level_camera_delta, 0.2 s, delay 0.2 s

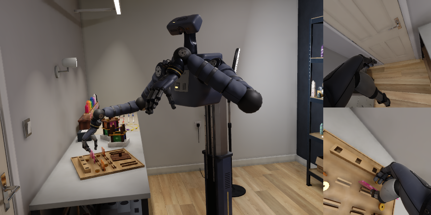R -467 530 1830, 19 98 10, -94 21 -28, 22, tips 15 28 124, 21 66 125, 4 65 125, -13 66 122, -28 68 110. L -13 189 1162, 0 100 0, 84 0 54, 96, tips 15 12 123, 21 -106 124, 4 -106 125, -13 -107 122, -28 -104 102. Base. Camera 625, -1 16 99, 100 6 0

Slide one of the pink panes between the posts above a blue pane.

R501527502499498500501t500500500i500500500m500500501r500500500l500500500 L500500500 B500500500
